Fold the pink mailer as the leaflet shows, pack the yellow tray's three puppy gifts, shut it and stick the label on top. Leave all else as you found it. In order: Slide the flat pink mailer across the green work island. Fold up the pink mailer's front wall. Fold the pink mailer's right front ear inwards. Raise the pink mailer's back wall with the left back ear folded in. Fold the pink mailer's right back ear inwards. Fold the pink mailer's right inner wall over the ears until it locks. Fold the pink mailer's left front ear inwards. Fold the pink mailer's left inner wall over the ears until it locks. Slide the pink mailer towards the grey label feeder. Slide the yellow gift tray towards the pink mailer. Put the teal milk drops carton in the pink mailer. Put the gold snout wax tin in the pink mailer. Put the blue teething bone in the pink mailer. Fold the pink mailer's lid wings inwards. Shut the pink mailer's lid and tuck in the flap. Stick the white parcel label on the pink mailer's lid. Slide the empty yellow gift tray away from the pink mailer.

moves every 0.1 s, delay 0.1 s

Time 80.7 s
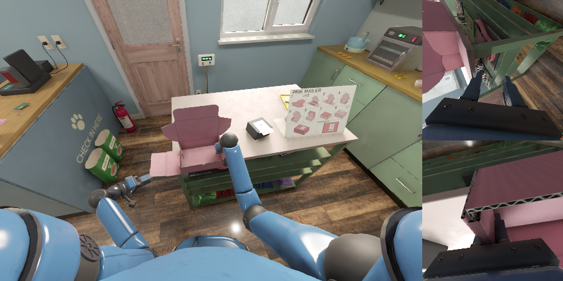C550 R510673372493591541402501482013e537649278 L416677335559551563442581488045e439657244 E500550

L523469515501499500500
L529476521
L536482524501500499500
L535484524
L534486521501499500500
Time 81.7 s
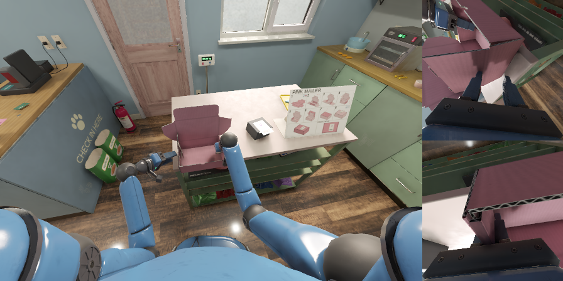C550 R510673372493591541401500483013e537649278 L448656355556551565441580488044e439657248 E500550

L520499512495502519500
L515506509491503532500
L508510507489502537500
L505514506488502536500
L504517506488503533500
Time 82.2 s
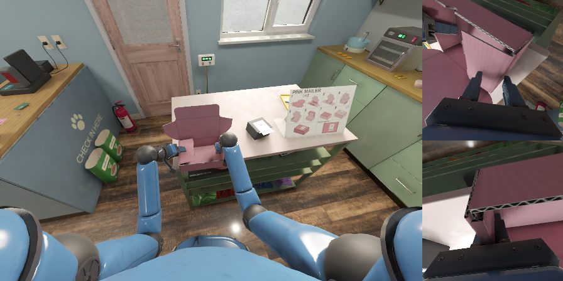C550 R510673372494591540401501484013e537649279 L455657361526579556411541482046e441655264 E500550

L502520505488502528500
L498528504490501521500
L495537503492501515460
L491542502493500512460
L490527501497500509460
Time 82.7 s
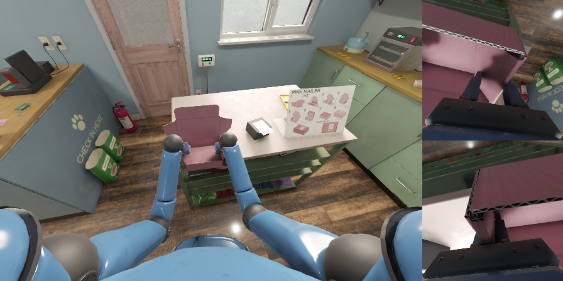C550 R510673373494591540401501483013e536649279 L455665363494590543402502481046e445653271 E500550

L490513497499500507500
L492503496499500505500
L493499498499500503490
L494501499499499503490
L496500500499499502490
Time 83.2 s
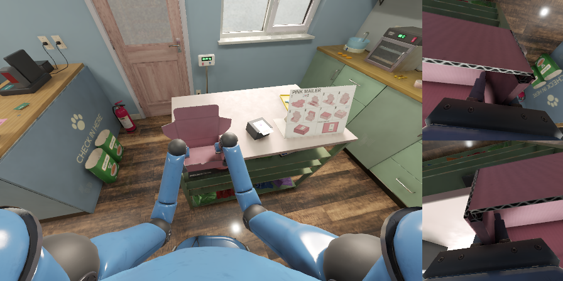C550 R509673372492591541402500482013e537649278 L451671362485590540402492482031e446653268 E500550

L497500500499499502490
L497503500
L498508499499499503490
L498510499499499503490
L499513500499500503490
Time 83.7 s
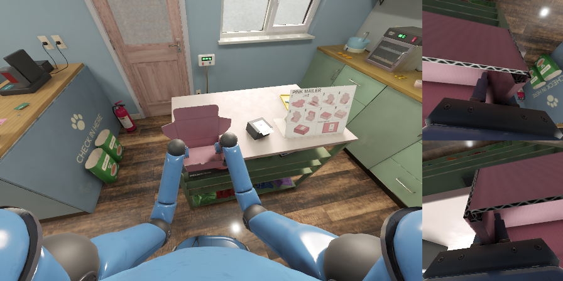C550 R510673372493591540402500482013e537649278 L451672362486590541402493482020e445654268 E500550

L499517500
L499519500
hold
L499518499
L499518499499499504490
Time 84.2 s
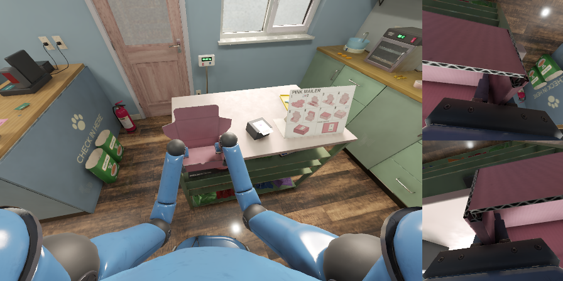C550 R510673373493591540401500483013e537649279 L451672363487590541402494482019e445654268 E500550

hold
hold
hold
hold
L499511502499501504500
